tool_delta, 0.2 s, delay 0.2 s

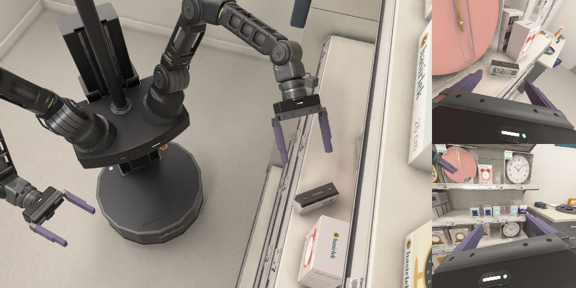R -396 1032 343, 89 7 -46, -43 -24 -87, 110. L 240 826 469, 22 53 -82, -97 -1 -26, 110. Camera 2115, 0 86 51, 100 0 0

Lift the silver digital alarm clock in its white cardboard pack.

R500500500500500500500 L516513523511495494500
